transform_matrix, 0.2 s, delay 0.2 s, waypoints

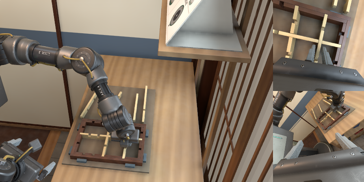R 482 -71 1113, -23 78 -59, 93 -1 -38, 110. L 597 314 822, -12 37 -92, 95 31 0, 22. Base. Camera 953 -467 1804, -29 72 -63, 92 40 3
right matrix: 0.303 0.925 -0.229 0.482 0.630 -0.014 0.776 -0.071 0.715 -0.379 -0.588 1.113; gripper: 0.110
left matrix: -0.289 0.949 -0.123 0.597 0.874 0.314 0.371 0.314 0.391 -0.001 -0.920 0.822; gripper: 0.022
base: 0.000 0.000 0.000

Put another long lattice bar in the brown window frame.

right matrix: 0.303 0.925 -0.230 0.481 0.630 -0.014 0.776 -0.071 0.715 -0.380 -0.587 1.114
left matrix: -0.292 0.949 -0.116 0.592 0.871 0.314 0.378 0.317 0.395 0.009 -0.919 0.860
